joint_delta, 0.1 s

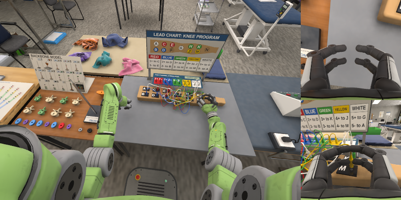R joints 26 -8 55 14 138 -51 -30, 667 -317 859, 99 17 0, 17 -99 0, 0, tips 18 -6 130, 18 4 129, -18 10 128, -18 -9 128. L joints 6 -28 75 55 146 106 -119, 520 244 844, 26 4 -97, 17 -99 0, 19, tips 19 18 131, 18 -18 131, -18 -18 131, -18 18 131. Torso joints 707. Base. Camera 105 8 1544, 57 6 -82, 11 -99 0

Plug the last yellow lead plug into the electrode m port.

R499503495500501500498500t501516487i500475479m500475481r500525481 L500501500499500500500500t500501500i500500500m500500500r500500500 B500500500
